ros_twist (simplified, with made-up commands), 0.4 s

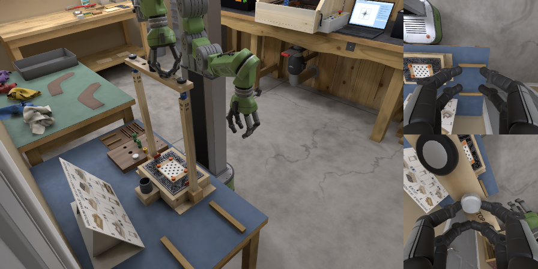R 381 406 1264, 9 20 -98, -89 45 1, 28, tips 19 -21 146, 18 23 146, -18 5 141, -18 -5 141. L 240 632 1060, 0 0 -100, 0 100 0, 30, tips 18 23 147, 18 -23 147, -18 -23 147, -18 23 146. Base. Camera 872 1175 1663, -50 -62 -60, -75 66 -6

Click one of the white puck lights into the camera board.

right_twist: {linear: {x: -0.001, y: -0.001, z: 0.014}, angular: {x: 0.00, y: 0.00, z: 0.00}}
right_gripper: {position: 0.013}
right_thumb: {thumb_x: 0.000, thumb_y: 0.000, thumb_z: 0.000}
right_index: {index_x: 0.000, index_y: 0.000, index_z: 0.000}
right_middle: {middle_x: 0.000, middle_y: 0.000, middle_z: 0.000}
right_ring: {ring_x: 0.000, ring_y: 0.000, ring_z: 0.000}
left_twist: {linear: {x: 0.001, y: 0.001, z: -0.001}, angular: {x: 0.00, y: 0.00, z: 0.00}}
left_gripper: {position: 0.029}
left_thumb: {thumb_x: 0.000, thumb_y: 0.000, thumb_z: 0.000}
left_index: {index_x: 0.000, index_y: 0.000, index_z: 0.000}
left_middle: {middle_x: 0.000, middle_y: 0.000, middle_z: 0.000}
left_ring: {ring_x: 0.000, ring_y: 0.000, ring_z: 0.000}
cmd_vel: {linear: {x: 0.000, y: 0.000}, angular: {z: 0.000}}
